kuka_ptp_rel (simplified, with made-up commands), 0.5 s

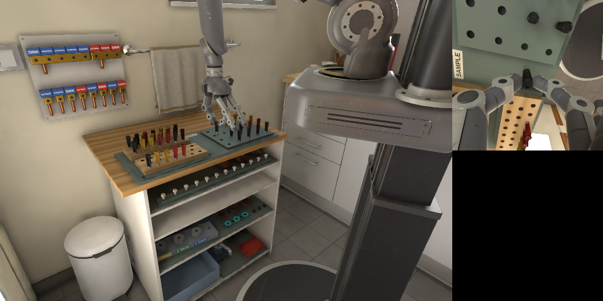R joints -4 53 -39 110 39 47 119, 495 -233 115, -4 2 -100, -95 32 5, 12, tips 0 -19 176, 30 113 166, 0 16 178, -30 113 166. Torso joints 869. Base. Camera 63 660 485, 36 -82 -45, -91 -40 1

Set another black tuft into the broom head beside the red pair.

PTP_REL {A1 -14.50, A2 -0.43, A3 -2.29, A4 3.49, A5 4.31, A6 0.40, A7 17.09}
GRIP(0.0)
SET_index({index_x 0.0, index_y -1.2, index_z 1.5})
SET_ring({ring_x 0.0, ring_y -1.2, ring_z 1.5})
